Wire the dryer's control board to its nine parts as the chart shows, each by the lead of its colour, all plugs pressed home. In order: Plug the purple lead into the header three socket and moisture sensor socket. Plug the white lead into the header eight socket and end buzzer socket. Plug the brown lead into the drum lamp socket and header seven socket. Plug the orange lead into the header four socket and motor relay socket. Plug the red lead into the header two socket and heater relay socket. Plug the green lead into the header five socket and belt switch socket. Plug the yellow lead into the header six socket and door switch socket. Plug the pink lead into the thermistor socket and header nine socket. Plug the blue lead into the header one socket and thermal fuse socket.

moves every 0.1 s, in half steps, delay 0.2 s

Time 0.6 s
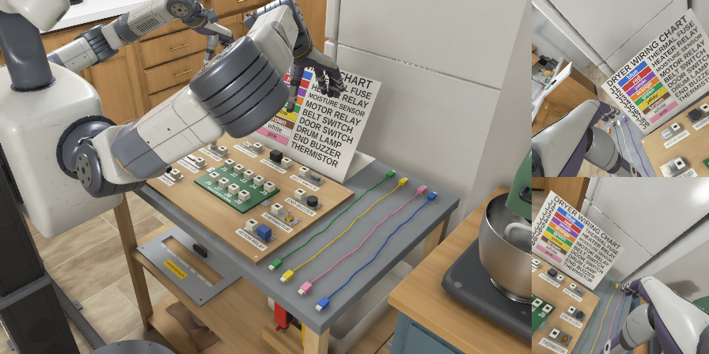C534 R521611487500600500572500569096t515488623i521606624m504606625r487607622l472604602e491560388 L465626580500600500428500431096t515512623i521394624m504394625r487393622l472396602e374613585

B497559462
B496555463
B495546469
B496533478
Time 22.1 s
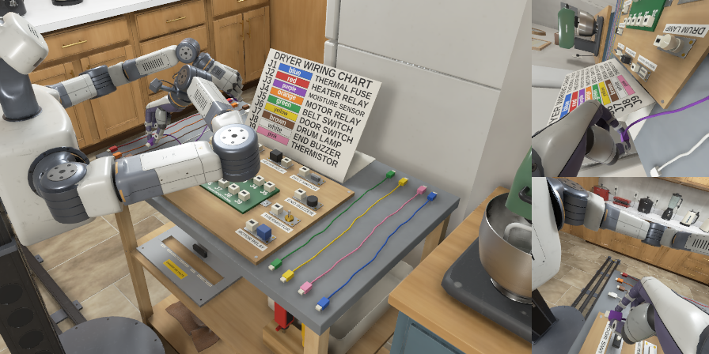C534 R419662538474593475430499571005t515531624i516557626m506545565r490542558l478541553e483629461 L471668615541582540431500572004t515467624i516442625m507455562r490458556l478458551e358652613

R607492457525500472500e508498404 L477456418470500534500
R609500456526500473500i502487495e503504405 L501474409468500533500
R609504458526498473500t502511497i502489496m500500499e499510403 L522492403468500533500
R610506459527500472500i501490497 L539504398469500531500
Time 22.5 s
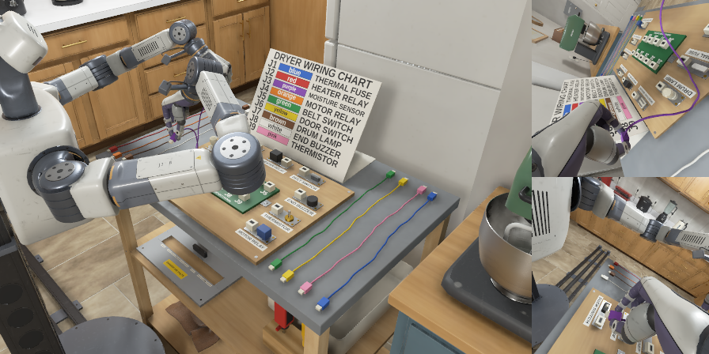C534 R437657530491599492430500571005t515531624i516557626m506545563r490543556l478542551e485626443 L461659599523595522430500572004t515467624i516442625m507455562r490458556l478458551e362645612

R610508459526500473500t501509498i501492498 L546510397469500531500
R610506459526500473500t500508498i501493498 L546512397469500531500
R610506459526500473500t500506499i501493498m500499501 L546512397471500532500e582494447
R610506459527500472500m500499502r500500501l500499501e478520421 L546514397472500530500e578498443
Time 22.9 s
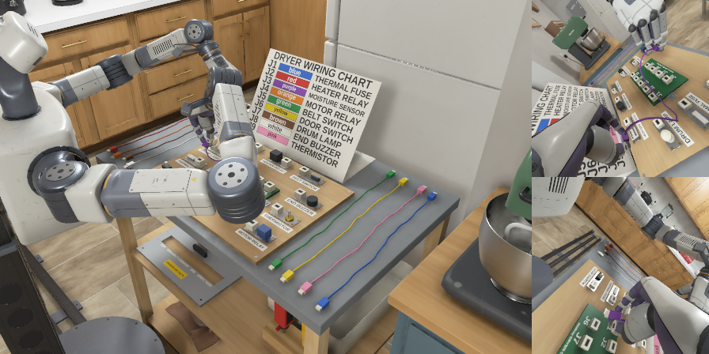C534 R460658523510599511430499571005t516531624i516557626m506545563r490543556l478542551e485629424 L466658579502600501430500572004t515467624i516442625m507455562r490458556l478458551e377643606

R610506459527500472500m500499503e474518424 L547514396470498529500e576502437
R609506458527500472500r500499502 L545514395470498529500e575506432
R609508458526500473500 L544514396469500531500
R610508459526502473500 L541518402472500530500
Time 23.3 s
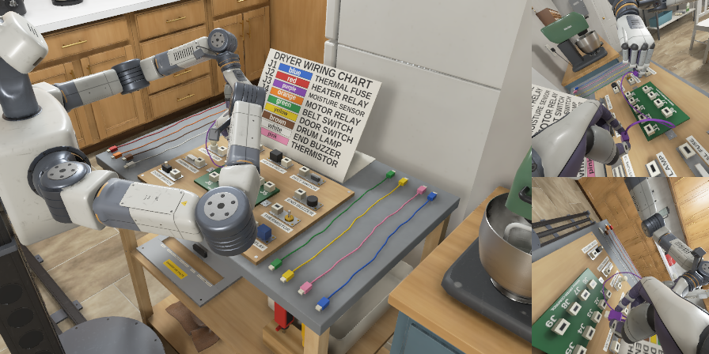C534 R482658515527592528429499571005t516530625i516557626m506544564r490543557l478541552e481634409 L475661558481596482430500571004t515467624i516442625m507455562r490458556l478458551e393643595

R610508459527500472500 L539526410474500527500
R608508459526500471500 L532542426479498521500
R601508463524500474500 L523558451486498513500e525518459
R582506472521500479500 L512566475492500507500e508514482
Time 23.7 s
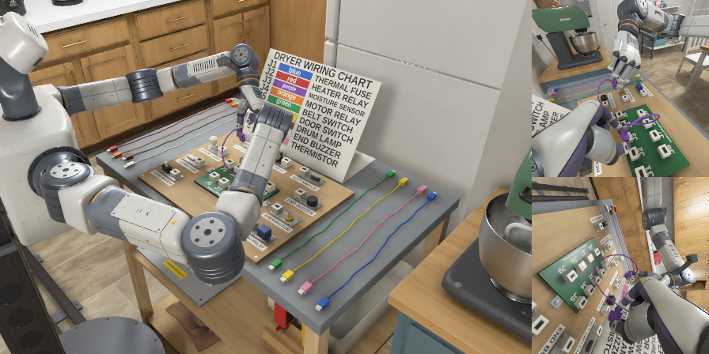C534 R504659508542579544429499571005t516530625i516557626m506544566r490542558l478541552e475639398 L482664538463585464430500571004t515467624i516442625m507455562r490458556l478458551e407644580

R559506480515502485500 L504564493496500503500e502512497
R534502489508500491500 L501548498e499510502
R513502493503500495500 L499532502
L500516500
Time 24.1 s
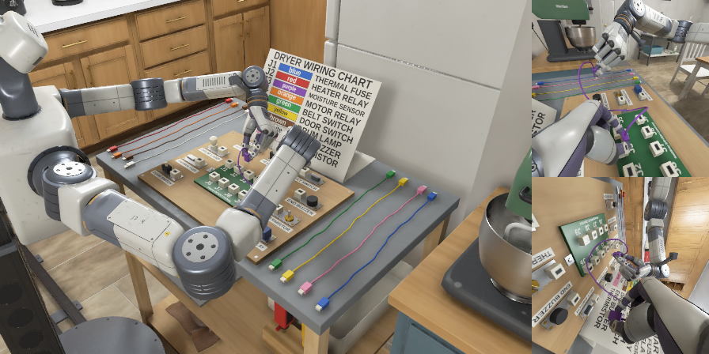C534 R521660502553565554429499571005t516530625i516557626m506544566r490542558l478541552e473642393 L485675531457580458430500571004t515467624i516442625m507455562r490458556l478458551e410648574

hold
hold
hold
hold
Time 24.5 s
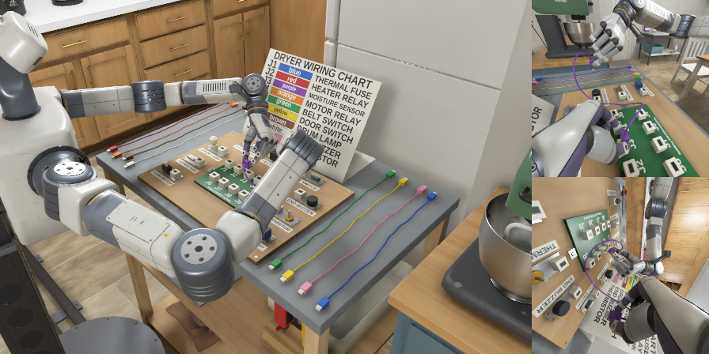C534 R523660501555564555429500571005t516530625i516557626m506544566r490542558l478541552e472642393 L485680531457580458430500571004t515467624i516442625m507455562r490458556l478458551e409649574

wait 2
L503502499500498500500
L504504497500496500500
L504506497
L500508500
L500508500
L500508500501500498500
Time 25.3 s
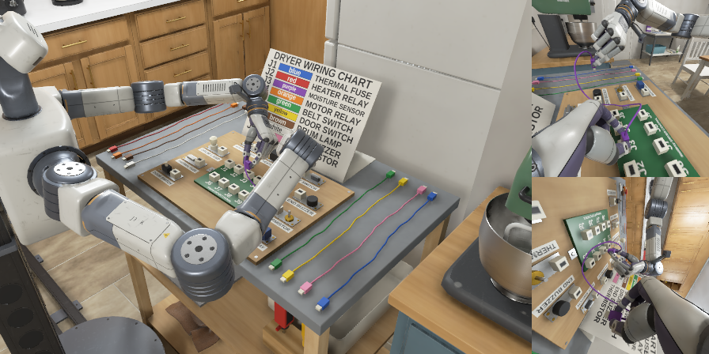C534 R523660501555564555429500571005t516530625i516557626m506544566r490542558l478541552e472642393 L486680531458580457428500570004t515467624i516442625m507455562r490458556l478458551e409649574

L498504499508500491500
L497500498514500483500
L495498497520500477500
L497498498523500476500
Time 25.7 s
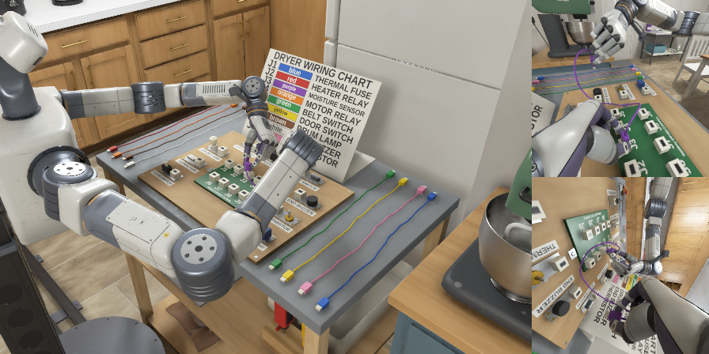C534 R523660501555564555429500571005t516530625i516557626m506544566r490542558l478541552e472642393 L486682531460582458428500570004t515467624i516442625m507455562r490458556l478458551e409650575

R502500501 L497500498523500476500
L497500498522500478500
L497500498522500478500
L497500496522500478500i502512496r500499500
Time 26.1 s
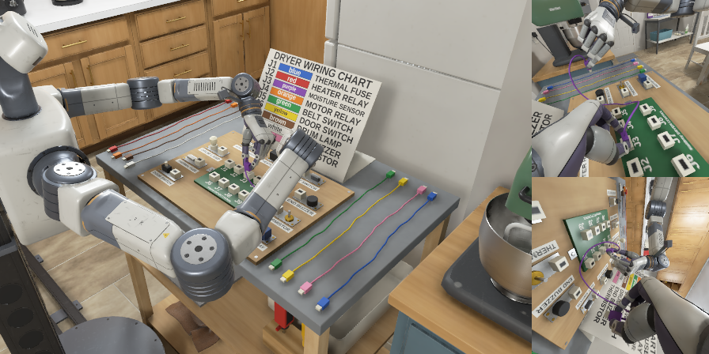C534 R523660501555564555429500571005t516530625i516557626m506544566r490542558l478541552e472642393 L485682530473592471429502570004t515467624i516442625m507455562r490458556l478458551e404649582

L498500499513500484500
hold
hold
hold
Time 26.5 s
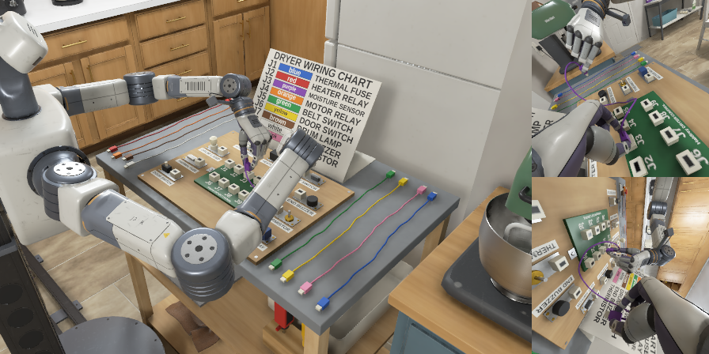C534 R523660501555564555429500571005t516530625i516557626m506544566r490542558l478541552e472642393 L485682530487598483429502570004t515467624i516442625m507455562r490457556l478458551e401648586

R500500500 L500502500503498499500
L500502500505496498500t502481494i503517494e497486505
L500506500t501480493i503518493
L499508502501498498500
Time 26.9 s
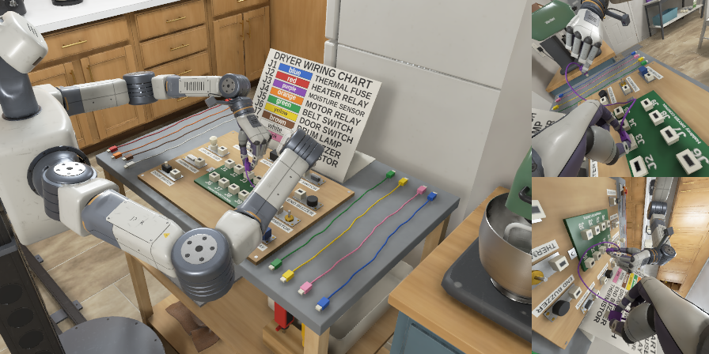C534 R523660501555564555429500571005t516530625i516557626m506544566r490542558l478541552e472642393 L485682530487598484429502570004t515467624i516441626m507455562r490457556l478458551e401647587

L500510500t501481493
L503510499498500499500
L503510499498500499500
L500512500
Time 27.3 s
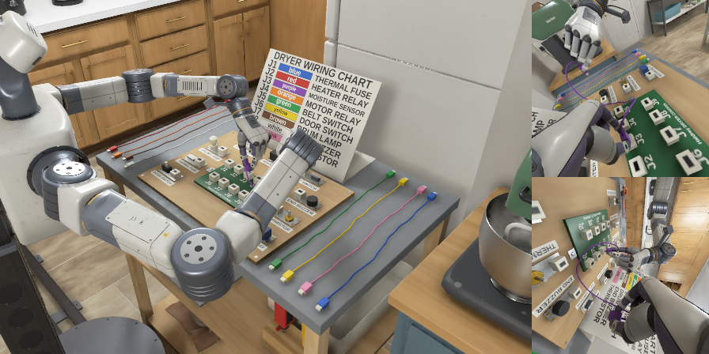C534 R523660501555563555429500571005t516530625i516557626m506544566r490542558l478541552e472642393 L485682530489598485427502569003t516466624i516441626m507455562r490457556l478458551e400646587

hold
L499510502500500500500
hold
hold
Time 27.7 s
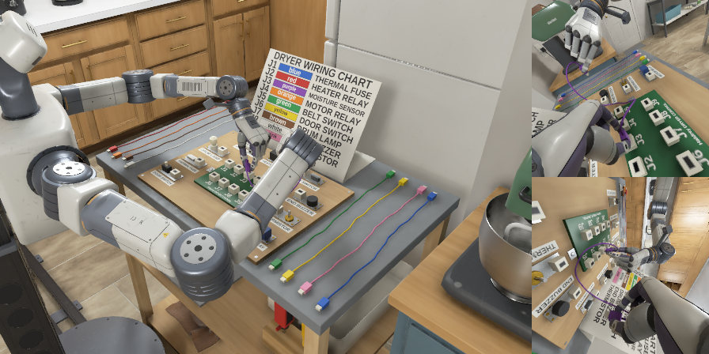C534 R522660501555563555429500571005t516530625i516557626m506544566r490542558l478541552e472642393 L485682530489598484427503569003t516466624i516441626m507455562r490457556l478458551e400647588

L501510503497500501500t501478492i504523491
L500510504496500500500t502469486i506531484m500500501
L500512504494502499500t503468485i506532483
L500512504492502498500i504533482
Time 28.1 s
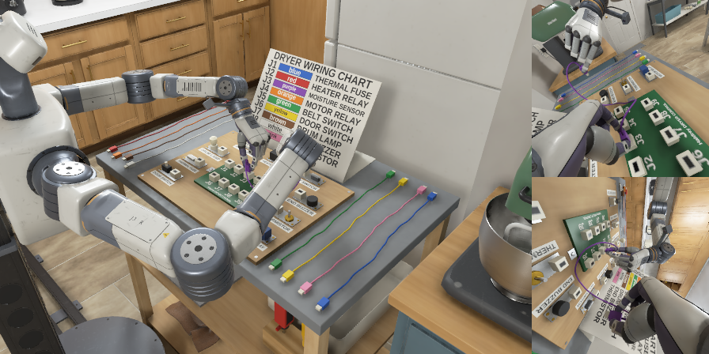C534 R523660501555563555429500571005t516530625i516557626m506544566r490542558l478541552e472642393 L485682530490598484428504569003t516466624i516441626m507455562r490457556l478458551e400647588

L501516503
L499518502497500498500
L500522500497500498500
L499524502
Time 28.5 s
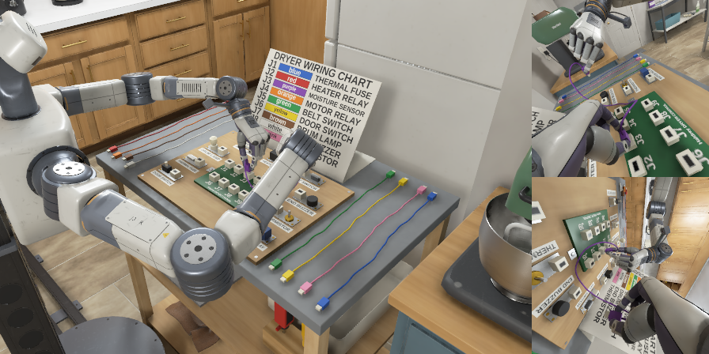C534 R523660501555563555429500571005t516530625i516557626m506544566r490542558l478541552e472642393 L485683531491597479428508569002t516465624i516441626m507455563r490457556l478458551e399649589

L499526502498500499500
L500524500498500499500
L498522499498496499500
L498522499500494500500
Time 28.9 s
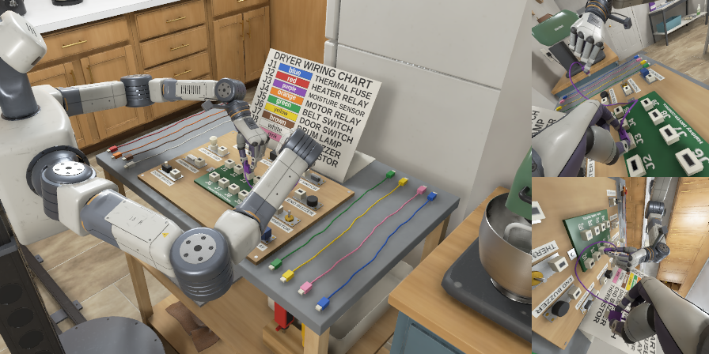C534 R522660501555563555429500571005t516530625i516557626m506544566r490542558l478541552e472642393 L485684531493597477428511569002t516465624i516441626m507455563r490457556l478458551e398651589

L498522499500502500500
L501522498501512503500
L501522498
L501522498501506503500
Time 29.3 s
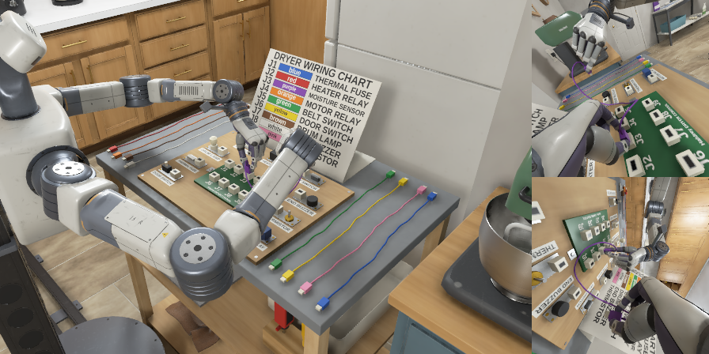C534 R522660501555563555429500571005t516530625i516557626m506544566r490542558l478541552e472642393 L485684531495597476427512567002t515465624i516441626m507455563r490457556l478458551e397652590

hold
hold
L501516498504500505500t502476490i504526488
L501510498507498508500t500492497i501509497
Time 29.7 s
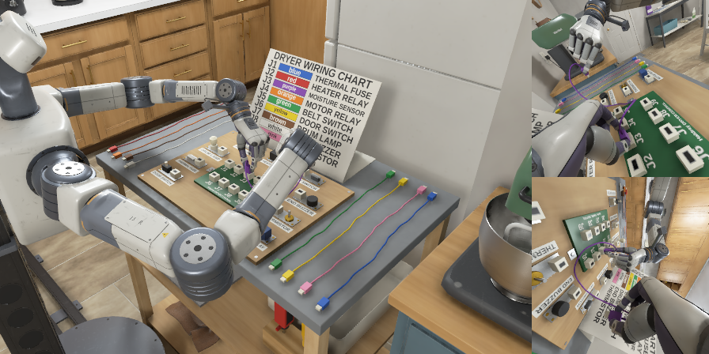C534 R522660501555563555429500571005t516530625i516557626m506544566r490542558l478541552e472642393 L485684531493597477430512570002t516465624i516441626m507455563r490457556l478458551e398652589

L504504497509498509500t500501500i500499500
L504500497509498509500t500503500i499497500
L503498499t500504500i499495500
Lt500505500i499495499m500501505r500501502l500502504
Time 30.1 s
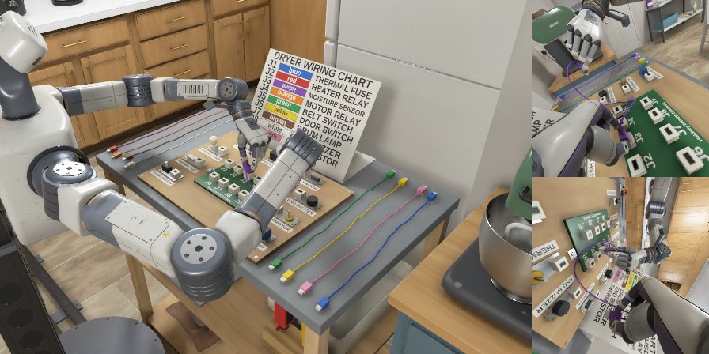C534 R523660501555564555429500571005t516530625i516557626m506544566r490542558l478541552e472642393 L485684531489598481429506570005t516467624i516439626m507455563r490457556l478458551e399650588

Lt499504500i499497499m500500505r500502506l500501503
Lt499502501m500500505r500501504l501502506
Li500501500m500499504r500501503
Lt500499500m500500502r500500502l500500503
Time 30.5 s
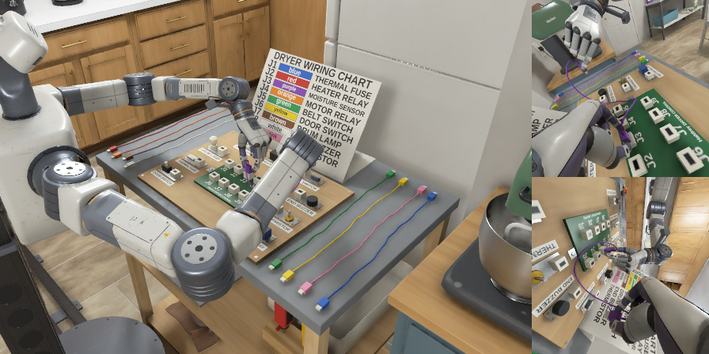C534 R523660501555564555429500571005t516530625i516557626m506544566r490542558l478541552e472642393 L485684531488598482428504570012t515472624i515434625m507455568r490459560l478459554e400649587

Lt500499500m500500502l500500502
L500496500m499500502r500500502l500500502
L502488501r500500502
L503472504m500500502r500500502
L504456505r500500502
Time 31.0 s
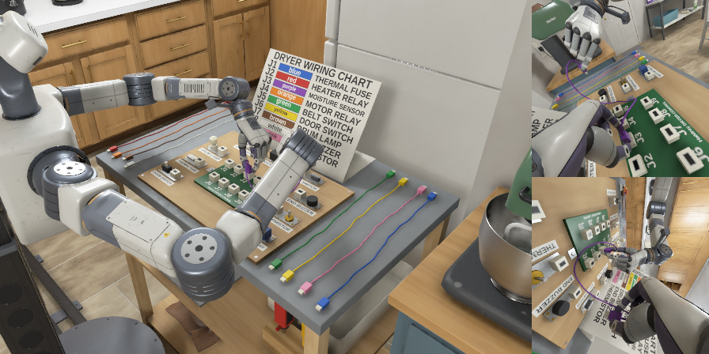C534 R523660501555564555429500571005t516530625i516557626m506544566r490542558l478541552e472642393 L485684531488598482429504570011t515471624i515435625m507455571r490459563l478460558e400649587

R497500505 L502444513
R492500514 L498442524m500501501r500501501e498460508
R482500536 L486452545501500503500e485470519
R470502559 L474468568500500504500m500501501e474486529
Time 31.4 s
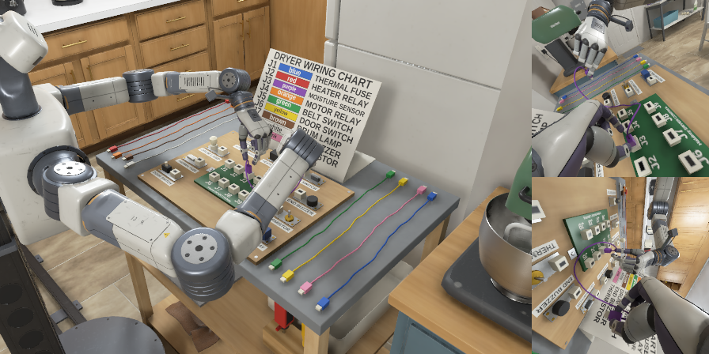C534 R523660501555564555429500571005t516530625i516557626m506544566r490542558l478541552e472642393 L486676532488598482429504570011t515471624i515435625m507455573r490459565l478460559e401645587

R457504581e525496541 L461482586497500505500e459498541
R451504596e530494553 L453492600e450502548
R447500603e531492563 L448496606497502505500e446502548
R447502603e532494570 L447500608497502505500e446504543
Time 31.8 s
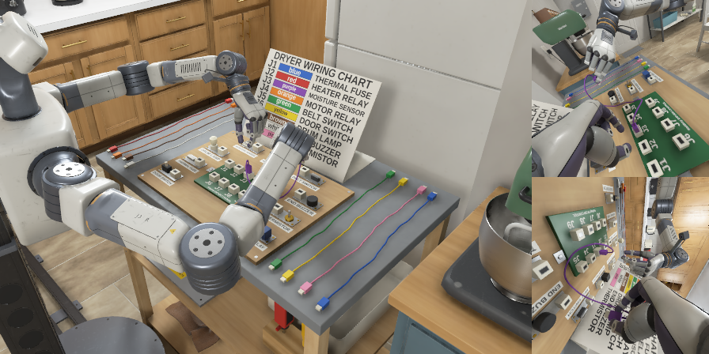C534 R518661511554564555429500571005t516530625i516557626m506544566r490542558l478541552e475642398 L481669543486597482428503570010t515471625i515435625m507457574r490460566l478460559e396641592

R447502603 L449498607497500505500
R447502603 L449498607497500505500
R446502605 L448498609497500505500
R447502603 L448498606497502505500
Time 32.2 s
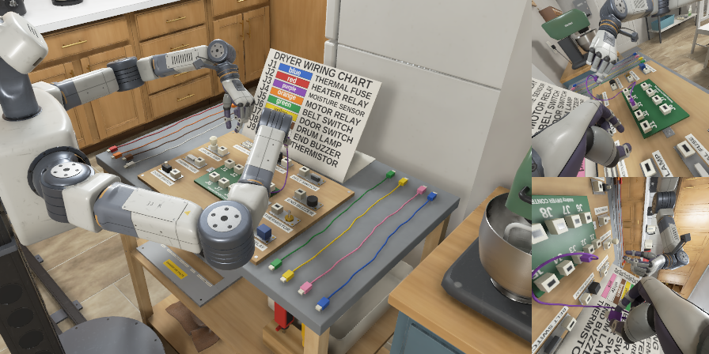C534 R508661531554564554429500571005t516530625i516557626m506544566r490542558l478541552e482641412 L471668564483596480429502570010t515471625i515435625m507457574r490460566l478460559e386642601

R446504605e516488594 L447498608499502506500e463492521
R445504602t500508497l501500501e509486594 L448498606499502506500e470486517
R452512590t500508498e505490585 L451496603497500505500
R460528576t500509497i501492497r500501499l501500500 L454496598497500505500
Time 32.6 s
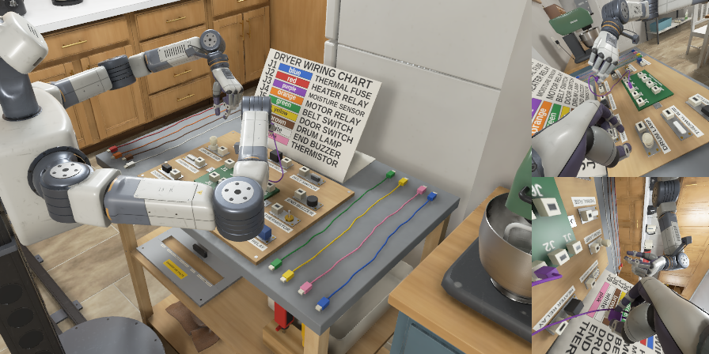C534 R497662552554564555429500571005t516530625i516557626m506544566r490542558l478541552e486639429 L461668585480595478429501571010t515471625i515435625m507457574r490460566l478460559e377642606

R473548552t501510497i502490496m500501499l500501499 L462498580
R483568530t501506499i501493498 L474498554500500504500
R494572510 L486500529
R499564502m500499501l500499501 L494500510
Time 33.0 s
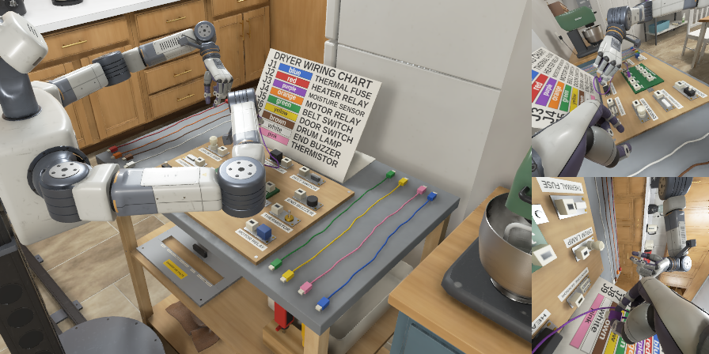C534 R489667567555564554429500571005t515531624i516557626m506544565r490542558l479541553e486639444 L451667604477594476429501571010t515471625i515435625m507457574r490460566l478460559e374640608

R500546500t501507498r500499501
R500528500
R500514500
hold
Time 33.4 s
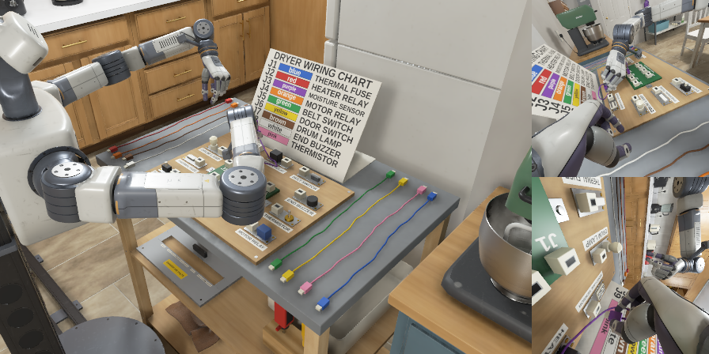C534 R488679569555564555429500571005t515530624i516557626m506544566r490542558l478541553e486646445 L450667607476594476429500570010t515471625i515435625m507457574r490460566l478460559e374640608

hold
hold
hold
R496504503503502499500
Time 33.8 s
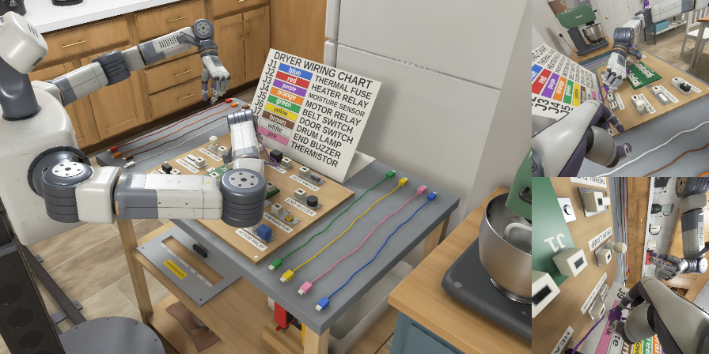C534 R488681569555564555429500571005t515531624i516557626m506544566r490542559l478541553e486647445 L450667607476594476429499571010t515471625i515435625m507457574r490460566l478460559e374640608

R495508504504502500500
R494512503504502500500
R499508502
R500508500
R502506501499500502500
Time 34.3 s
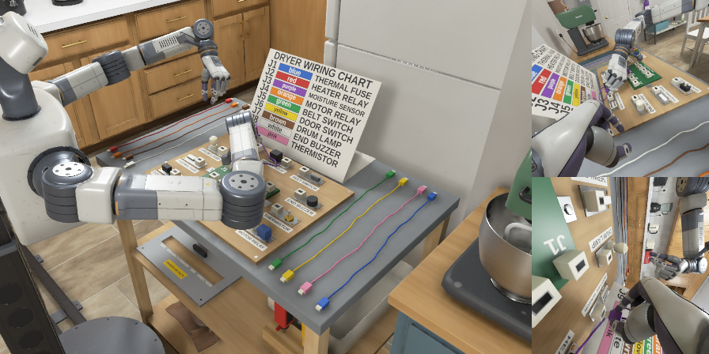C534 R488682569555562555430498571005t515531624i516557626m506544566r490542559l478541553e485649445 L450667607476594476429499571010t515471625i515435625m507457574r490460566l478460559e374640608

R502504501490500513500
R503500502480502523500e502468522
R504498505474502529500
R504498505472500530500
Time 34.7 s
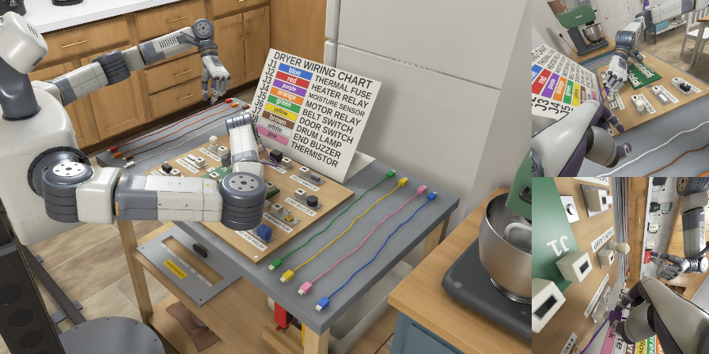C534 R488683569554565554430498572005t515531624i516557626m506544566r490542559l478541553e485649446 L450667607476594476429499571010t515471625i515435625m507457574r490460566l478460559e374640608

R504498505472500530500
R505498503472500530500
R506498506472500530500
R506500506472500530500
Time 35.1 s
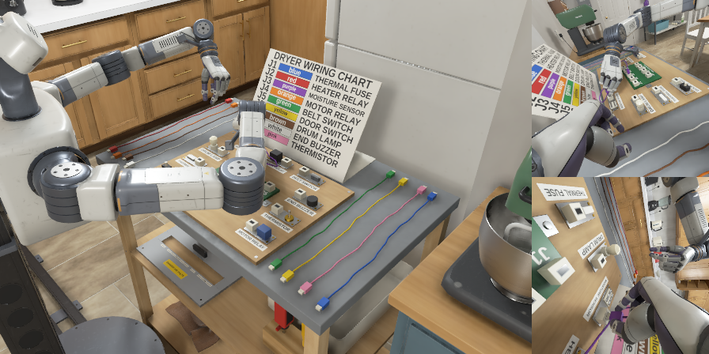C534 R488683569539582541431497573005t515531624i516557626m506544566r490542559l478541553e485644453 L449667607476594476429499571010t515471625i515435625m507457574r490460566l478460559e374640608

R506498506472502530500l501500500
R504500505473502528500
R503498504482500520500i502491497
Rt500506499e494492519
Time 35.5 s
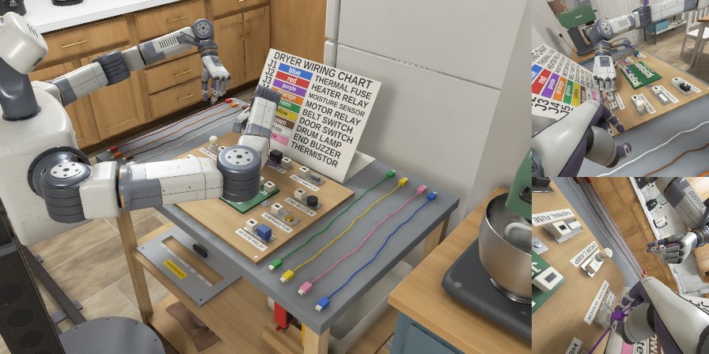C534 R488683570521595524432497573005t515531624i516557626m506544566r490542559l478541553e483643463 L450667607476594476429499571010t515471625i515435625m507457574r490460566l478460559e374640608

hold
hold
hold
hold
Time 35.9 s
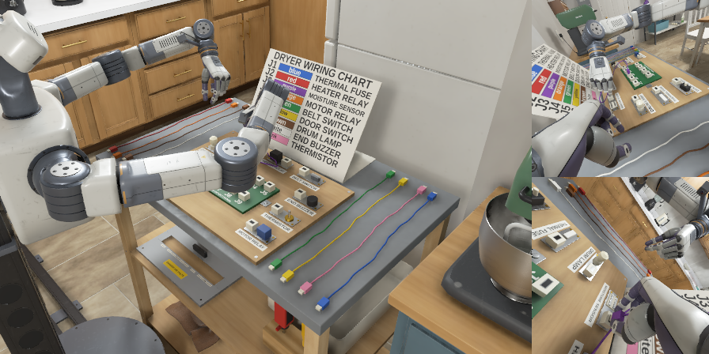C534 R488683570513598516432497573004t514530624i517556626m506544566r490542559l479541553e481641468 L450667607476594476429500571010t515471625i515435625m507457574r490460566l478460559e374639608

hold
hold
hold
hold
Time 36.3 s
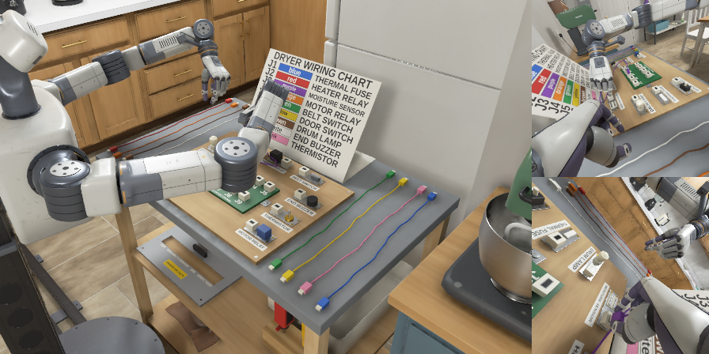C534 R488683570513598516432497574005t514530625i517556626m506544566r490542559l479541553e481641468 L450667607476594476429499571010t515471625i515435625m507457574r490460566l478460559e374639608

hold
hold
hold
hold
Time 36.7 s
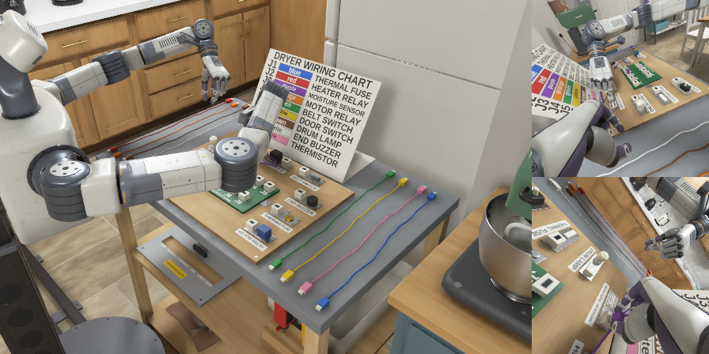C534 R488683570513598516432497574005t514530625i517556626m506544566r490542559l479541553e481641468 L450667607476594476429499571010t515471625i515435625m507457574r490460566l478460559e374639608

R502502501498510508500
R503502502498518515500t502510498i501491497
R503504502498516515500i501490497m500501499r500501499l500501499
R503506502501510510500m500501498r500501498
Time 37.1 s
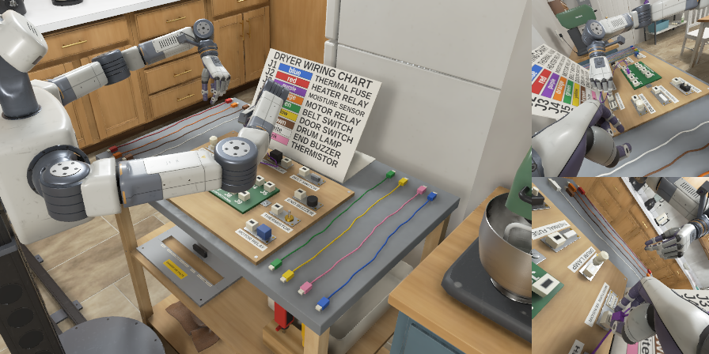C534 R488683570512598516434496575005t514530625i517556626m506544566r490542559l479541553e481642468 L450667607476594476429499571010t515471625i515435625m507457574r490460566l478460559e374639608

R502508501l500501498
R504508497t502513497i502488496m500500498
R504510497502500501500t502515496i502486495r500501499
R503510499t502517495i502484494
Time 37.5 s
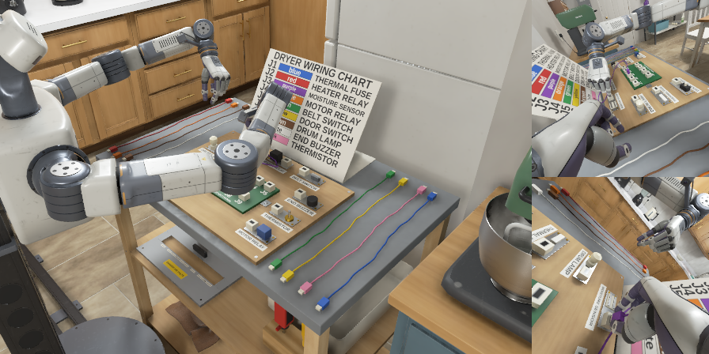C534 R488684570506599515441491580005t514530625i516555626m506545564r490543557l478542552e481643468 L449667607476594476429499571010t515471625i515435625m507457574r490460566l478460559e374639608

R500510500t503519494i503482493
Rt503520494i504480492
Rt504521493i504479491
hold
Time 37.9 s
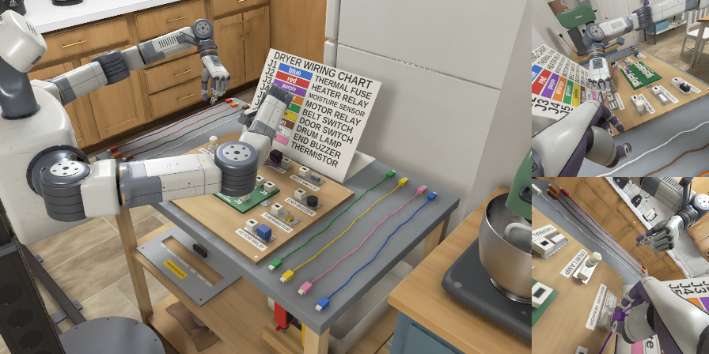C534 R489684570505599516441490580005t513530625i516555626m506545563r490543556l478542551e481644467 L449667607476594476429500571010t515471625i515435625m507457574r490460566l478460559e374639608

hold
R502510501498500503500t505530489i506471486
R503510502497498505500t505535485i507466482
R503510502497498505500i507466481
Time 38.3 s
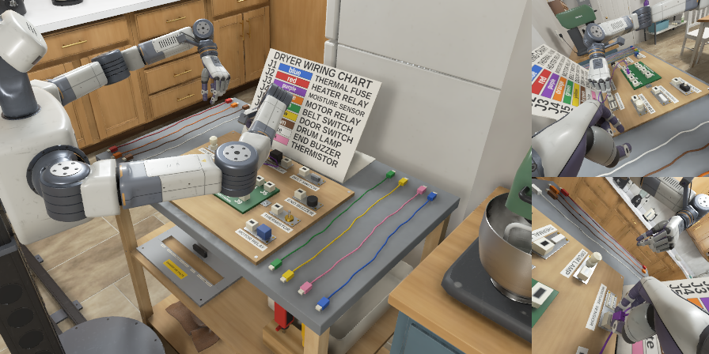C534 R488684570505599516441490580004t513531625i516555626m506545563r490543556l478542551e481644467 L449667607476594476429499571010t515471625i515435625m507457574r490460566l478460559e374639608

R503512502497498505500t506536484i507466481
R502514501499498506500
R503518499502500505500
R502522501
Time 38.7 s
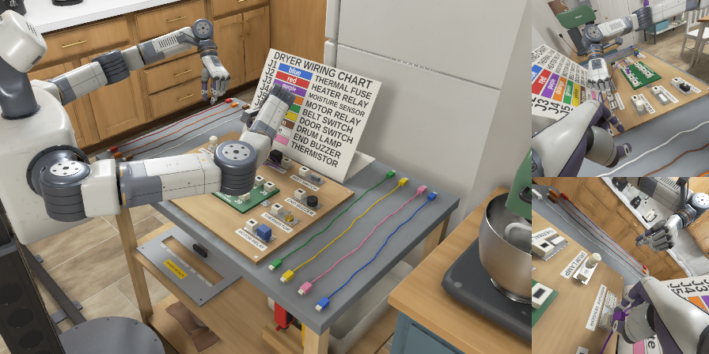C534 R489684570501599515441489580004t512531624i516555626m506545563r490543556l478542551e481644468 L449667607476594476429499571010t515471625i515435625m507457574r490460566l478460559e374639608

R502524501502500501500
R502524501502500501500
R502526501501498503500
R503528502501494503500
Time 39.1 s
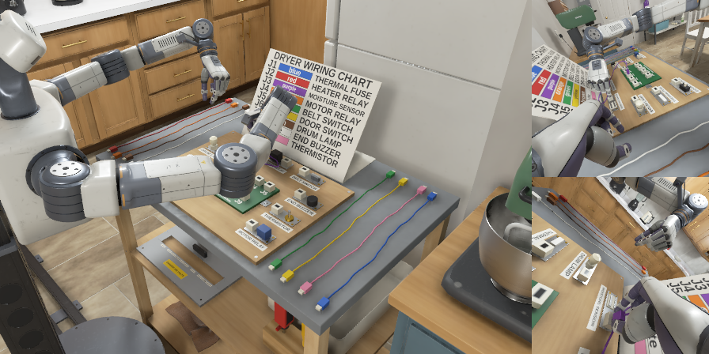C534 R489685570499599517441486580003t512531624i516555626m506545563r490543556l478542551e481645468 L449667607476594477429500571010t515471625i515435625m507457574r490460566l478460559e374639608

R503522502501492503500 L503502504
R502520501500500500500
R503520504497510501500
hold
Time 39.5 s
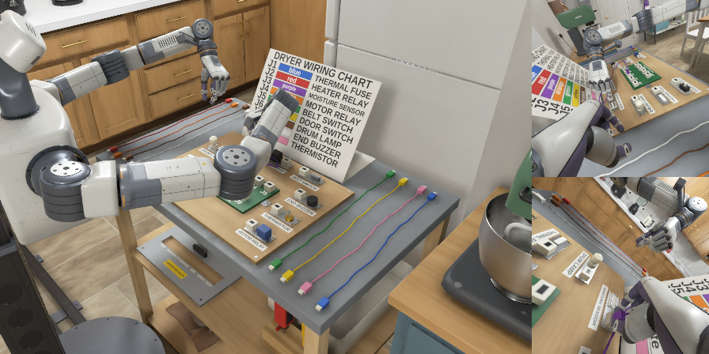C534 R489686570498598518439484578003t512531624i516555626m506545563r490543556l478542551e481647468 L449667607476594477429499571010t515471625i515435625m507457574r490460566l478460559e374639608

hold
Ri507465480
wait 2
R501516503497496494500t507533486i506468483m500500501r500499500
R499510502495492488500t505519494i503484493m500498503r499499502l501498502
